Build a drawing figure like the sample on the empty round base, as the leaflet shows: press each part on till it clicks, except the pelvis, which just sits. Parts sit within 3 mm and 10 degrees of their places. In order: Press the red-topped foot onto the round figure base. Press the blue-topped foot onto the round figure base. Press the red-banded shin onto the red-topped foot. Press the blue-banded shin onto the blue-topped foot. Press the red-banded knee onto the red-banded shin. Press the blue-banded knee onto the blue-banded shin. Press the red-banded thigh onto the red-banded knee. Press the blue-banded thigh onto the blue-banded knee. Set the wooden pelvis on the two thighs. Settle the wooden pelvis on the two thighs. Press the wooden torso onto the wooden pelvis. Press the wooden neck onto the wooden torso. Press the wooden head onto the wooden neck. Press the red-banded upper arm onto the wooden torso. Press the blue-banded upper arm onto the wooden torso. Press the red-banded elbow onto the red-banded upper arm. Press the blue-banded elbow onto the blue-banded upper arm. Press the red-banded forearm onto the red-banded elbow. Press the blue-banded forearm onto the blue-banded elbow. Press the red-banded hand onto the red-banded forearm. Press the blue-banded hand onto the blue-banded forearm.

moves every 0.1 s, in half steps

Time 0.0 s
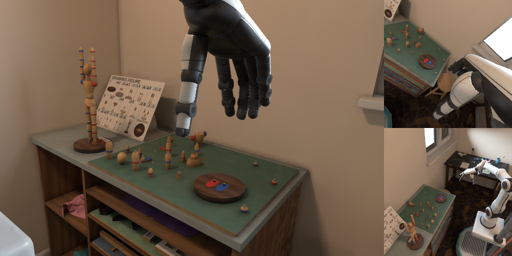C517 R512532360500600500559500581136t521485675i530648677m506649678r482650673l460647646e395450333

hold
Ri499500500m500497500
Ri497500500m500473498r500485502l500497502
Ri494500500m501438479r501441491l502469509
Ri493500499m502424446r502417458l509424494
Rm503447440r503431425l510415454
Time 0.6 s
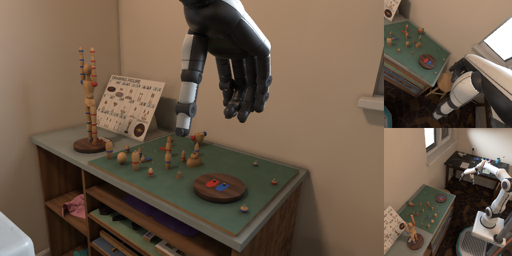C517 R512532360500600500559500581118t521484675i525648677m506599665r483606670l462625654e395450333

Rm502478458r502470436l506447436
Rm501496485l501487452
Rm500499491r501500492l500501482
Rr501500497l501499495
Rm500500495l501500497 B504499500
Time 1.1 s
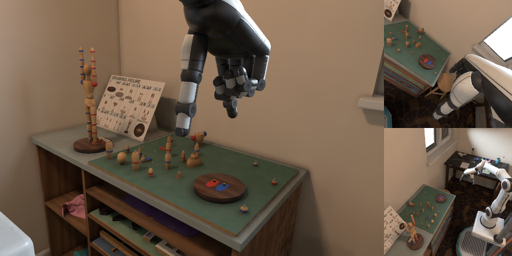C517 R512532360500600500559500581097t521484675i522643678m509562607r486556595l469554589e395450333

B515498500
R502500502l501501498 B530497500
Rl501501498 B543495500
B552494500
Rl500501499 B556493500
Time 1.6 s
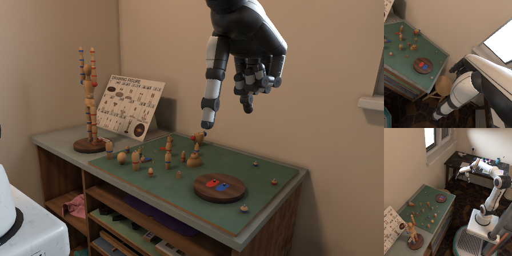C517 R524532373501600500559499581097t521484675i522643678m509562605r486557594l470555585e407450346

B557493501
B552494501
B544495500
B533496500
B519498500
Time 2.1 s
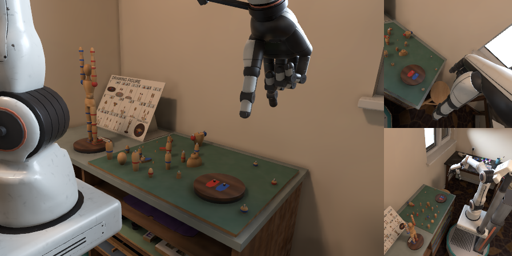C517 R542532392500600500559500581097t521484675i522643678m509562605r486557594l470555585e425450365

hold
hold
hold
hold
hold
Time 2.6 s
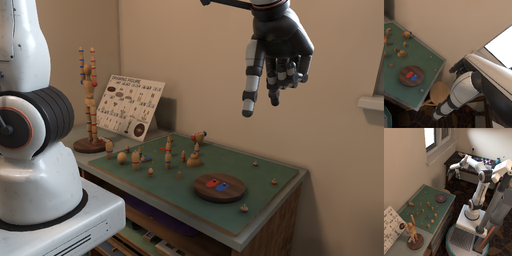C517 R543532394500600500559500581097t521484675i522643678m509562605r486557594l470555585e426450366

hold
hold
R497486504t500505501i500497500
R494474509500502500500t500510501i500491500
R485482526500504500500t500514501i500492499
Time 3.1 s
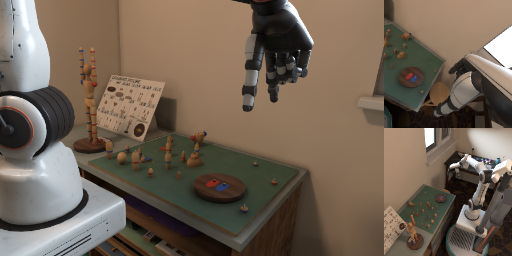C517 R543528395500600500560500580085t522492676i522635680m509562605r486557594l470555585e425450366

R474502544500506500500t500513500i500494498
R468520557500508500500t500512500i500493499
R465528561500510500500t500513500i500488500
R465532563500510500500t500513500i500486500
R465532563500508498500t500512500i500487499
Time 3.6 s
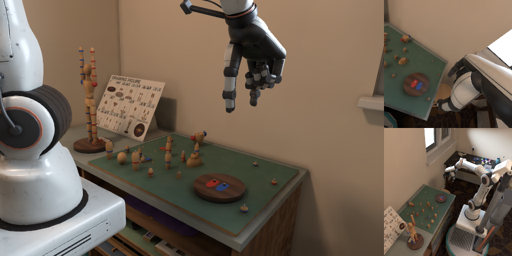C517 R534535412500600499566501575056t522513677i522618678m509562605r486557594l470555585e418450364

R465534563502508498500t500509498i499487490
R465534565502510498500t500509493i500487483
R465534563502510498500t500510486i502489482
R465532563502508498500t500507486i502490489
R465532563502508498500i502490496
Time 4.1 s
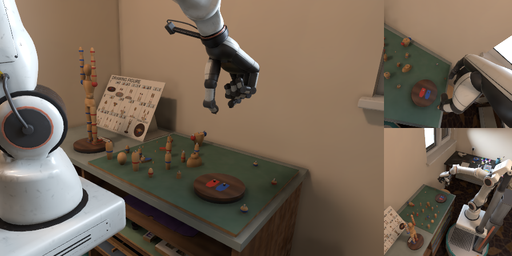C517 R525544429500600500573500569030t522528662i524598657m509562605r486557594l470555585e416451360

R465534563502508500500t501506491i501491499
R465534563502508500500t502512494i501489500
R465534565502510500500t502511496i500495500
R465534563502510498500t502508499i501494500
R465534563502508498500t501505500
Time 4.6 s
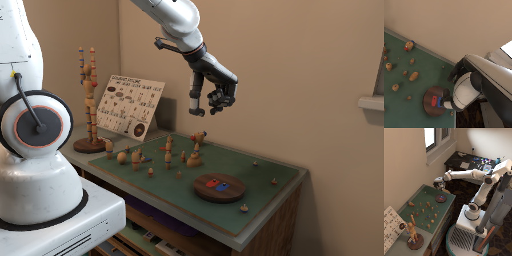C517 R516554447500600500579500562012t524541655i525587657m509562605r486557594l470555585e421450359

R465534563502508500500t500508500
R467534561502510500500t500503498i501493497m500500499r500501498l500500498
R467534563502510500500t500499500i500499500m500500501r499500500l500500499
R465532563502508500500t500502500m500500501l501500500
R465532563502508500500t501507498i501496498m500500499r500500499l501500499
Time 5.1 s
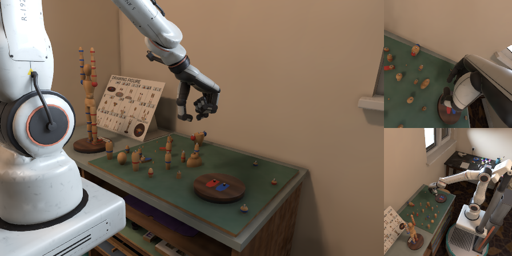C517 R508563464500600500583500555006t524545655i526583657m509562606r486557593l470555584e430449367

R465534561502510500500t500502500i500501500m500501500r500500501l500500501
R465534561502510500500t500501500m500500501
R467532561502508500500m500500501r500500501l500500501
R467532561502508500500
R465534561502510500500
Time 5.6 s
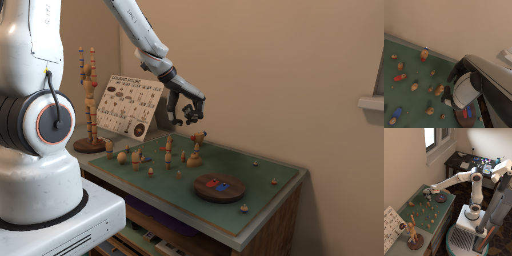C517 R498573483500600500588500547003t525549654i526584657m509562606r486557594l470555585e437451382

R465534561502510500500
R467532563502508500500
R467532563500508500500
R467532561500508500500
R466532559502508500500
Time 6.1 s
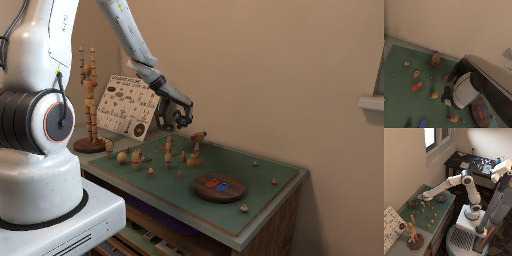C517 R488583501500600499592500539003t525549654i526584657m509562606r486557594l470555585e439457401

R466532559502508500500
R467532561502510498500
R470534558502510498500
R477540543502508500500
R485544526
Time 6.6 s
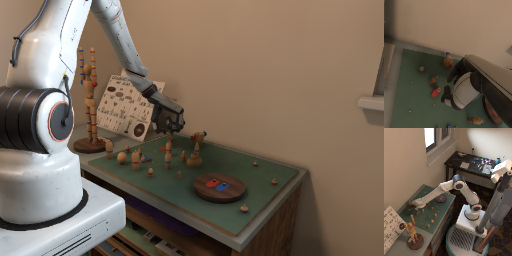C517 R481593516500600500595500531003t525549654i526584657m509562606r486557594l470555585e438466418

R492536511502502500500
R498526502
R501512496
hold
hold
